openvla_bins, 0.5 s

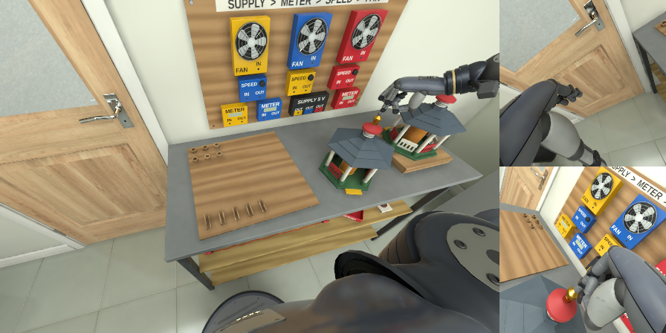R 403 -164 562, -30 53 79, -77 -63 12, 0, tips 21 44 81, 17 48 124, 6 44 75, -10 40 67, -23 38 60. L -462 94 293, 0 65 76, 41 69 -60, 96, tips 15 12 123, 21 -106 124, 4 -106 125, -13 -107 122, -28 -104 102. Base. Camera 596, 0 -65 -76

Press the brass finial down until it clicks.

128 137 137 128 128 128 0 128 128 128 128 130 129 128 128 128 128 128 128 128 128 128 128 128 128 128 128 128 255 128 128 128 128 128 128 128 128 128 128 128 128 128 128 128 128 128 128
